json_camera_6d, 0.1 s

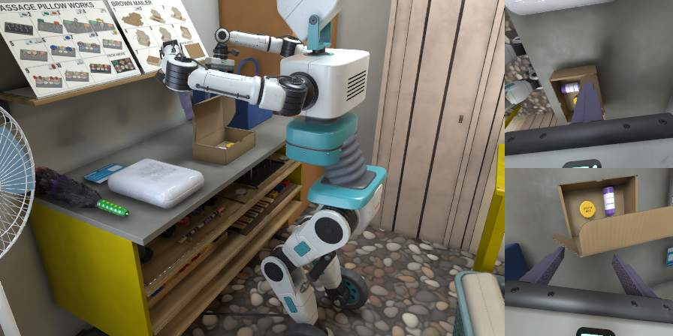R -153 -313 1682, -9 97 24, -73 10 -68, 100. L -244 -206 1475, 14 79 59, -87 -19 45, 0. Base. Camera 624, -2 -91 -42
{"right": {"position": [-0.153, -0.313, 1.682], "rotation": [0.678, 0.238, -0.696, -0.730, 0.103, -0.676], "gripper": 0.100}, "left": {"position": [-0.244, -0.206, 1.475], "rotation": [-0.473, 0.577, -0.666, -0.870, -0.190, 0.454], "gripper": 0.000}, "base": [0.000, 0.000, 0.000]}

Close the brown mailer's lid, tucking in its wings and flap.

{"right": {"position": [-0.152, -0.306, 1.667], "rotation": [0.678, 0.237, -0.696, -0.730, 0.102, -0.676], "gripper": 0.100}, "left": {"position": [-0.227, -0.211, 1.485], "rotation": [-0.474, 0.578, -0.664, -0.870, -0.190, 0.455], "gripper": 0.000}, "base": [0.000, 0.000, 0.000]}
